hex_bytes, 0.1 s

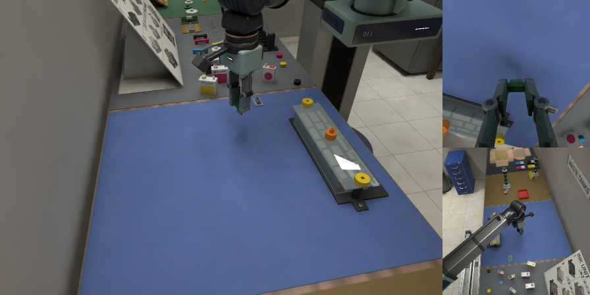R 32 379 578, -1 100 0, -58 0 81, 23. Base. Camera 480, -2 66 75, 100 2 0

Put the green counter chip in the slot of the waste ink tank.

6B37758087FC8068A3D3F800800800
